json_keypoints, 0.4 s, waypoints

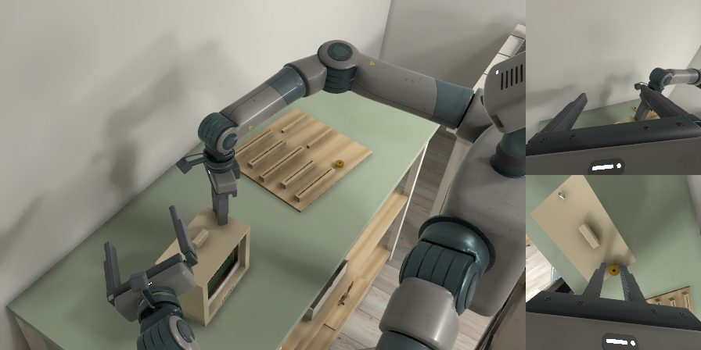R 604 158 186, 1 0 -100, 79 -62 1, 36. L 570 437 408, 77 -63 -11, -54 -74 41, 128. Base. Camera 32 896 1223, 38 -61 -70, -83 -55 4
{"right": {"points": [602.9, 158.5, 305.5, 581.7, 175.6, 185.4, 625.6, 141.4, 185.7]}, "left": {"points": [477.0, 512.1, 421.6, 529.8, 382.4, 437.9, 609.4, 491.7, 377.7]}, "base": [0.0, 0.0, 0.000]}

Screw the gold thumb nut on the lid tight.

{"right": {"points": [602.3, 159.2, 305.4, 577.4, 149.8, 185.2, 629.7, 168.5, 185.7]}, "left": {"points": [477.0, 511.9, 421.7, 529.8, 382.2, 438.0, 609.4, 491.6, 377.9]}, "base": [-0.1, 0.1, 0.000]}
